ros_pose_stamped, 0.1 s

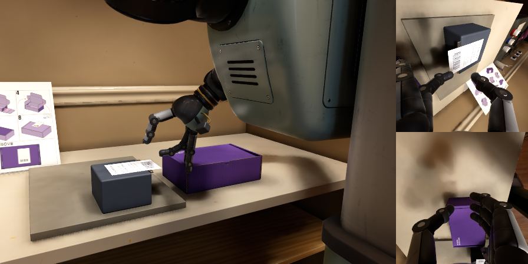R 548 -242 171, 0 0 -100, -99 -10 0, 30, tips 0 -24 145, 23 24 147, 0 23 147, -23 23 147. L 419 128 141, 29 64 -71, -5 75 66, 34, tips 0 27 145, 23 -99 132, 0 -24 146, -23 -103 129. Base. Camera -266 335 321, 89 -41 -20, -41 -91 2
right_pose: {position: {x: 0.5475, y: -0.2415, z: 0.1713}, orientation: {x: -0.742, y: 0.670, z: 0.001, w: 0.001}}
right_gripper: {position: 0.0301}
right_thumb: {thumb_x: 0.0000, thumb_y: -0.0245, thumb_z: 0.1445}
right_index: {index_x: 0.0230, index_y: 0.0236, index_z: 0.1470}
right_middle: {middle_x: 0.0000, middle_y: 0.0234, middle_z: 0.1469}
right_ring: {ring_x: -0.0230, ring_y: 0.0231, ring_z: 0.1466}
left_pose: {position: {x: 0.4193, y: 0.1275, z: 0.1413}, orientation: {x: 0.028, y: 0.924, z: 0.353, w: 0.145}}
left_gripper: {position: 0.0336}
left_thumb: {thumb_x: 0.0000, thumb_y: 0.0269, thumb_z: 0.1449}
left_index: {index_x: 0.0230, index_y: -0.0989, index_z: 0.1324}
left_middle: {middle_x: 0.0000, middle_y: -0.0244, middle_z: 0.1463}
left_ring: {ring_x: -0.0230, ring_y: -0.1030, ring_z: 0.1287}
base: {forward: 0.0000, left: 0.0000, turn_left: 0.000}

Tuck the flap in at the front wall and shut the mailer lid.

right_pose: {position: {x: 0.5473, y: -0.2422, z: 0.1712}, orientation: {x: -0.742, y: 0.670, z: 0.002, w: 0.002}}
right_gripper: {position: 0.0306}
right_thumb: {thumb_x: 0.0000, thumb_y: -0.0253, thumb_z: 0.1450}
right_index: {index_x: 0.0230, index_y: 0.0237, index_z: 0.1467}
right_middle: {middle_x: 0.0000, middle_y: 0.0242, middle_z: 0.1474}
right_ring: {ring_x: -0.0230, ring_y: 0.0235, ring_z: 0.1469}
left_pose: {position: {x: 0.4344, y: 0.1388, z: 0.1425}, orientation: {x: 0.012, y: 0.936, z: 0.336, w: 0.108}}
left_gripper: {position: 0.0339}
left_thumb: {thumb_x: 0.0000, thumb_y: 0.0268, thumb_z: 0.1450}
left_index: {index_x: 0.0230, index_y: -0.1032, index_z: 0.1282}
left_middle: {middle_x: 0.0000, middle_y: -0.0249, middle_z: 0.1462}
left_ring: {ring_x: -0.0230, ring_y: -0.1025, ring_z: 0.1283}
base: {forward: -0.0001, left: 0.0000, turn_left: 0.000}
